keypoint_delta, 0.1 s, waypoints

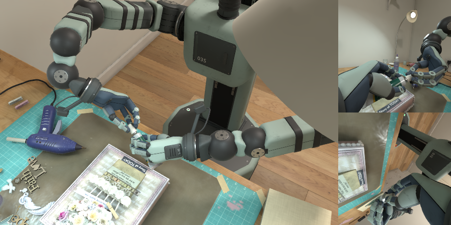R -106 584 430, 56 37 -74, 58 46 67, 7, tips 12 28 105, 18 46 106, 4 50 105, -10 42 102. L -81 593 397, -72 44 54, 69 34 64, 18, tips 12 -22 105, 19 -53 105, 5 -53 105, -9 -36 47. Camera 722, -1 77 63, 100 1 0

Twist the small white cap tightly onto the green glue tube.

R501500499499498498504503504t500499500i500501500m500501500r500500500 L499500501490496490511506510t504482494i499509498m499508496r500501501
